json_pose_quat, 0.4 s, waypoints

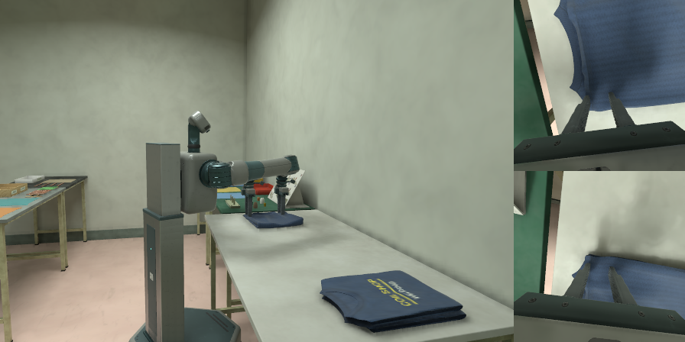R 684 46 21, 0 0 -100, -31 -95 0, 45. L 477 115 21, 0 0 -100, -31 -95 0, 45. Base. Camera -736 -1637 520, 58 80 -11, 81 -59 1
{"right": {"position": [0.684, 0.046, 0.021], "rotation": [0.001, 0.988, -0.154, -0.002], "gripper": 0.045}, "left": {"position": [0.477, 0.115, 0.021], "rotation": [0.002, 0.987, -0.159, 0.001], "gripper": 0.045}, "base": [0.000, 0.000, 0.000]}

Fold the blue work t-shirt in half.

{"right": {"position": [0.685, 0.046, 0.018], "rotation": [-0.002, 0.988, -0.155, -0.001], "gripper": 0.048}, "left": {"position": [0.478, 0.115, 0.018], "rotation": [0.000, 0.987, -0.159, 0.002], "gripper": 0.048}}
